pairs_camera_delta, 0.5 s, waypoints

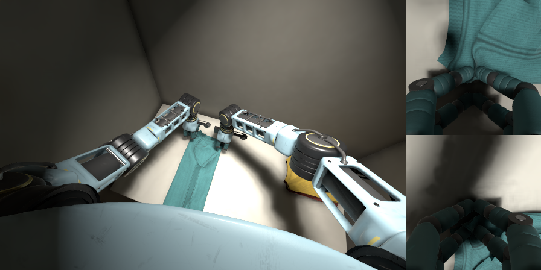R 98 48 781, -2 55 83, -33 78 -53, 0, tips 19 -6 132, 19 8 132, -19 8 131, -19 -10 132. L -55 -5 812, -1 54 84, -33 79 -51, 0, tips 18 9 128, 19 -7 128, -19 -5 127, -19 5 127. Base. Camera 719, 0 -50 -87

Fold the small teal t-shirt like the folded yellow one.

R: position x=+0 y=+3 z=+1 rotation rx=-0.2 ry=+0.1 rz=-0.1 grip=+1 thumb thumb_x=+0 thumb_y=+31 thumb_z=-20 index index_x=+0 index_y=-42 index_z=-33 middle middle_x=+0 middle_y=-41 middle_z=-31 ring ring_x=+0 ring_y=+42 ring_z=-32 | L: position x=-1 y=-1 z=+0 rotation rx=+0.6 ry=+0.0 rz=+0.0 thumb thumb_x=+0 thumb_y=-21 thumb_z=-11 index index_x=+0 index_y=+29 index_z=-21 middle middle_x=+0 middle_y=+27 middle_z=-19 ring ring_x=+0 ring_y=-26 ring_z=-19
